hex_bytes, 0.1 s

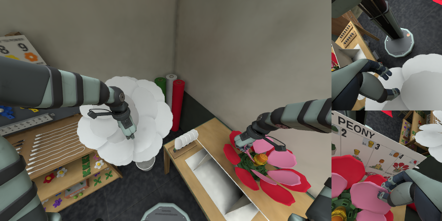R 392 525 256, 51 86 -2, -86 51 7, 0, tips 13 33 104, 20 43 105, 6 43 105, -9 36 47. L -182 428 291, -31 86 40, -57 -51 64, 31, tips 13 -18 104, 20 -61 106, 5 -61 105, -8 -34 55. Base. Camera 826, 0 71 71, 100 0 0

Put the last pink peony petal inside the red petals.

80F82F865800800800FFF8008008008008008008008008008008008008008008008008008009CD800800800800800800800800800800800800800800800
